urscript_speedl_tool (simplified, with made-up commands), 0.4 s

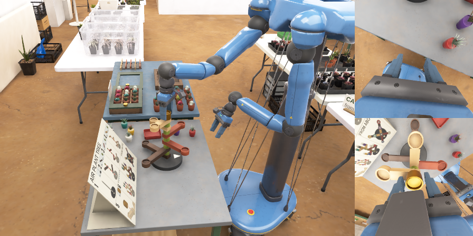R -35 703 1147, 0 100 0, 42 0 91, 54. L 233 898 1281, -40 90 -14, -34 0 94, 57. Base. Camera 989, 1 53 85, 100 -2 0

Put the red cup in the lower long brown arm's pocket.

right: speedl(in_tool([0.039, 0.029, -0.106, 0.02, 0.21, -0.29]), a=5)
right: rq_move(107)
left: speedl(in_tool([0.000, 0.000, 0.000, 0.00, 0.00, 0.00]), a=5)
left: rq_move(101)
set_base([0.000, 0.000, 0.000])
